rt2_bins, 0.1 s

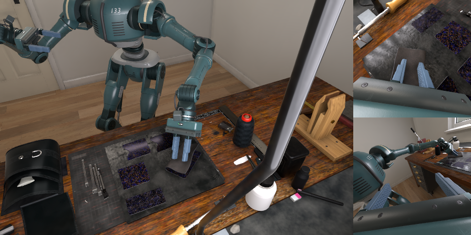R 393 -88 259, -34 93 -17, 94 32 -10, 110. L 618 555 41, 65 9 -76, -14 -96 -23, 29. Camera 1104 742 649, -71 -28 -64, -36 93 -2

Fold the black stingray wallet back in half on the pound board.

0 128 128 128 128 128 128 0 128 129 127 113 127 127 188
